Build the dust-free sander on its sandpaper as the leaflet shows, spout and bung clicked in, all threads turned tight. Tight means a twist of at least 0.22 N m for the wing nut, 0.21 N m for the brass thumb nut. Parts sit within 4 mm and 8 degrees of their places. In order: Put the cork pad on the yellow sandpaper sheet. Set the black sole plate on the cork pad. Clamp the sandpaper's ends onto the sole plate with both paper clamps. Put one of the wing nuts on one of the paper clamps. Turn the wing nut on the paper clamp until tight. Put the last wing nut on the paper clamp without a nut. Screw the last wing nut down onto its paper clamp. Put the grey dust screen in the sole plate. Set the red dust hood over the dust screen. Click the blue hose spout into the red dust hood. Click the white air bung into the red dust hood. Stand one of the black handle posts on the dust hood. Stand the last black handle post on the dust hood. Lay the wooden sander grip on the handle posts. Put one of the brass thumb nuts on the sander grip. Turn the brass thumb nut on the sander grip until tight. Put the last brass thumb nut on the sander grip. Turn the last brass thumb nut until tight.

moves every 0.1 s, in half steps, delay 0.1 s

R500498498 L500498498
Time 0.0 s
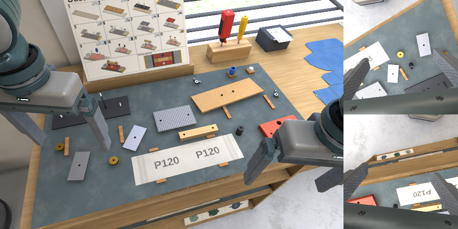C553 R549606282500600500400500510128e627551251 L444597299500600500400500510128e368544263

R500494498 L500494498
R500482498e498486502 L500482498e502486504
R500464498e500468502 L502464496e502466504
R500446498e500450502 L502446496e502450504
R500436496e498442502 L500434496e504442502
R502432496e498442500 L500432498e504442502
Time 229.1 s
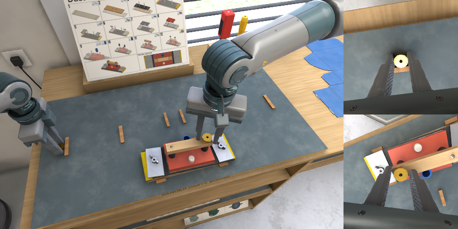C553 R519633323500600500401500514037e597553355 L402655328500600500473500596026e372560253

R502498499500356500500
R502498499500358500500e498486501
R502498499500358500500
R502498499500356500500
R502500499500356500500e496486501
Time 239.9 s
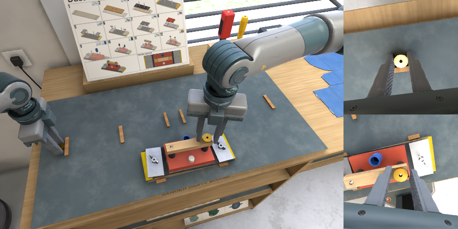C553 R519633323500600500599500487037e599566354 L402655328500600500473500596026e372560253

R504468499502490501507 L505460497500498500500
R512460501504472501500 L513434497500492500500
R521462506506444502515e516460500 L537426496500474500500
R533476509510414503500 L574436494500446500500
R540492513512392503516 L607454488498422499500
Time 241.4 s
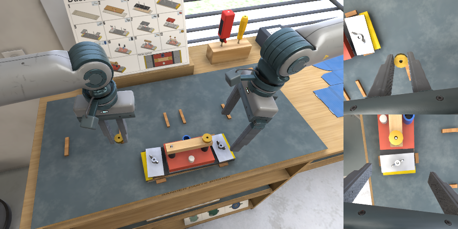C553 R536631329481598498490500600114e630554347 L459633323500600500402500481026e385555278

R510586501499470504500 L630474486500400500500
R505590497 L623476484501406498500
R501586496502496501500e493550496 L606478486501418498500e574498570
R501570496 L582482488501436498500
R499552498 L557486491501456498500
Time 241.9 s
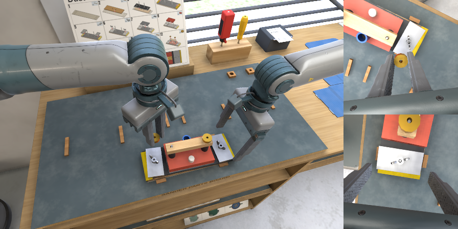C553 R538649329480598493472501596114e634565344 L484628320499600500435500424026e402556297

R499532498 L533492495501472498500
L516496496
R499504498500500500468
hold
hold
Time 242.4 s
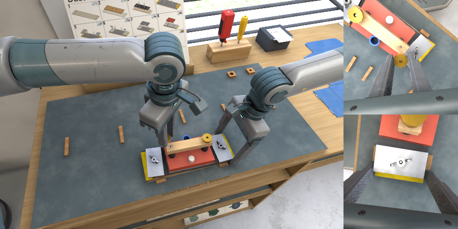C553 R538655329480598494472501596094e633569344 L490627320500600500449500414026e408556302

hold
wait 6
L497498497
hold
hold
hold
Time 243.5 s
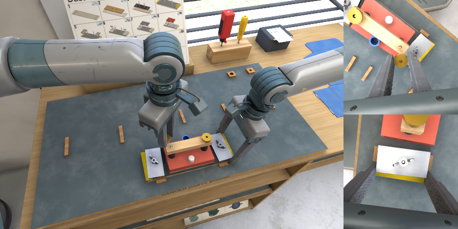C553 R538655329480598494472501596094e633569344 L490627320500600500449500414026e407556302

L504502495500498500500
L510506493500496500500
L516508488
L521508485499496502500
L519508484
L516506488500498500500
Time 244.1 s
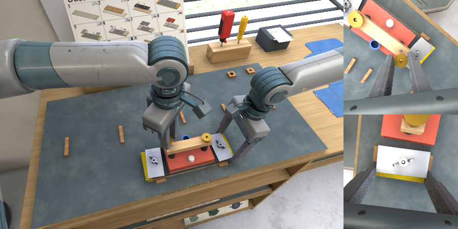C553 R538655329480598494472501596094e633569344 L492628318500600500451500413026e409557303

hold
hold
L501502496
L501508498
L499512498
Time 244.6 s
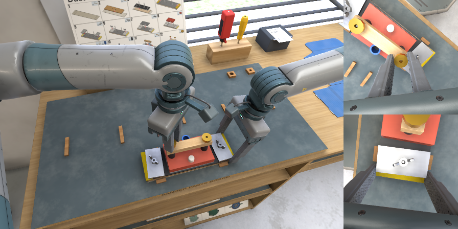C553 R538655329480598494472501596094e633569344 L494629317500600500451500413026e411558304

L499512498
L499508498
hold
hold
L499502498500548500500
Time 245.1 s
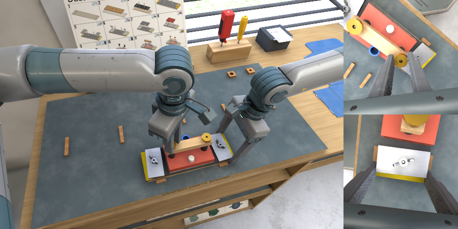C553 R538655329480598494472501596094e633569344 L494631317500600500451500413026e411559304

L497502495500594500500
L497502495500630500500e498486499
L497502497500640500500
L495502496500644500500
L495502496500644500500
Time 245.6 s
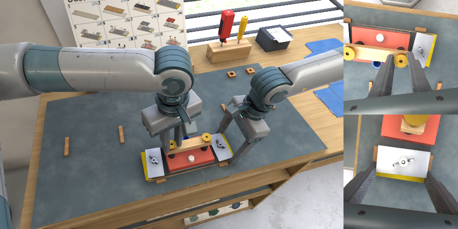C553 R538655329480598494472501596094e633569344 L494631317500600500409500458026e411557304

L494502498500646500500e500484500
L496502499500646500500
L496502499500646500500
L496502501500644500500
L496502501500644500500e498486499
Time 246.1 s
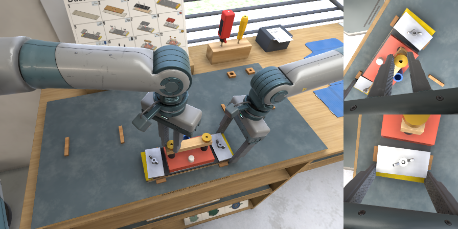C553 R538655329480598494472501596094e633569344 L493631317500600500420500560026e410554304

L498502501500644500500
L498502501500646500500
L498502501500646500500e502486501
L499502502500646500500
L499502502500644500500
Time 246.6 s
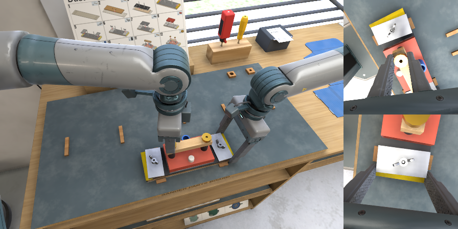C553 R538655329480598494472501596094e633569344 L493632317500600500514500599026e411551304

L500502500500644500500
L502502501500644500500e501490502
L502502501500646500500
L502502499500646500500e507488504
L502502499500646500500
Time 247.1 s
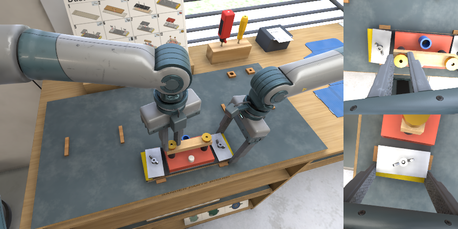C553 R538655329480598494472501596094e633569344 L494632318500600500593500536026e412548305

L502502499500644500500
L503502497500644500500e505492504
L503502497500644500500
L501502496500642500500e505486504
L501502496500608500500
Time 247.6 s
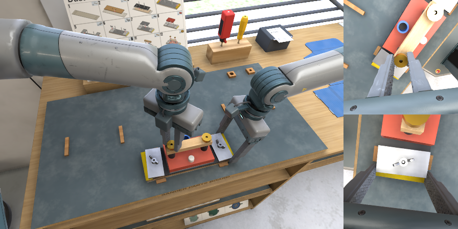C553 R538655329480598494472501596094e633569344 L494632318499600500577500436026e413545306

L501502498500562500511
hold
L499502498500502500500
L499498498500462500500
L498498499500416500500
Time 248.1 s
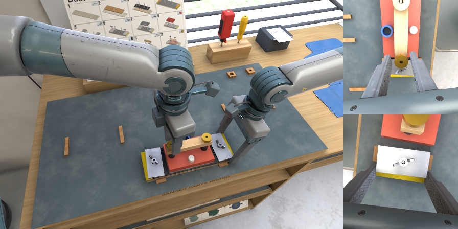C553 R538655329480598494472501596094e633569344 L494632318499600500539500408037e414544306

L498498499500378500500
L496500499500362500500
L496500499500358500500e493508496
L496498499500356500500
L496498499502356501500
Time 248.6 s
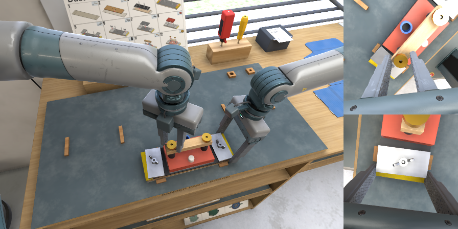C553 R538655329480598494472501596094e633569344 L494632318500600499594500465037e412546305

L497498497502356501500
L497498495500356500500
L497498495500356500500
L499500496500358500500e496514499
L499500496500358500500
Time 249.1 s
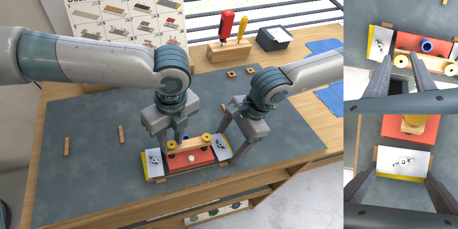C553 R538655329480598494472501596094e633569344 L493632318500600500576500565037e411549304

L499498496500356500500
L499498496500356500500
L501498496500356500500e502510501
L501500496500356500500
L501498498500356500500
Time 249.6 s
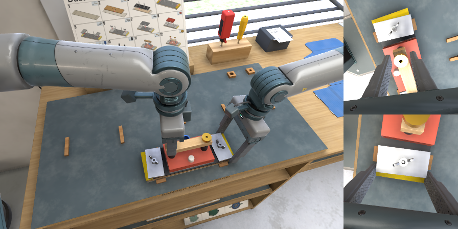C553 R538655329480598494472501596094e633569344 L493632317501600500480500598037e410552304

L501498498500356500500
L501498498500358500500
L501500498500358500500e504514501
L501500498500356500500
L501500498500356500500
